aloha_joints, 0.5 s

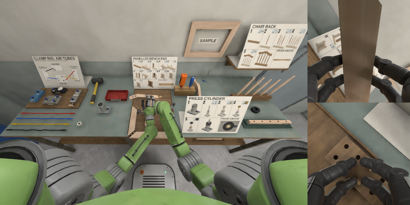R joints -24 -13 41 80 116 121 -67, 493 -120 56, 28 -29 -91, -72 -70 0, 4, tips 19 -10 146, 18 10 147, -18 11 147, -18 -11 147. L joints -34 -11 17 77 56 52 64, 592 49 166, 98 13 15, -6 -53 84, 37, tips 18 25 146, 18 -27 146, -18 -28 146, -18 25 145. Torso joints 762. Base. Head 0 54. Camera 106 0 779, 59 0 -81, 0 -100 0
[-0.598, -0.193, 0.296, 1.351, 0.985, 0.901, 1.121, 0.29, 0.018, 0.025, 0.146, 0.018, -0.027, 0.146, -0.018, -0.028, 0.146, -0.018, 0.025, 0.145, -0.417, -0.231, 0.709, 1.388, 2.026, 2.105, -1.163, 0.03, 0.019, -0.010, 0.146, 0.018, 0.010, 0.147, -0.018, 0.011, 0.147, -0.018, -0.011, 0.147, 0.762, 0.000, 0.000, 0.000, 0.001, 0.944]

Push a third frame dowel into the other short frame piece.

[-0.598, -0.194, 0.296, 1.351, 0.985, 0.901, 1.121, 0.17, 0.018, -0.009, 0.130, 0.019, 0.022, 0.117, -0.017, 0.024, 0.118, -0.017, -0.022, 0.116, -0.479, -0.216, 0.949, 1.311, 1.791, 2.422, -1.388, 0.03, 0.019, -0.010, 0.146, 0.018, 0.010, 0.147, -0.018, 0.009, 0.146, -0.018, -0.009, 0.146, 0.762, 0.000, 0.000, 0.000, 0.002, 0.943]
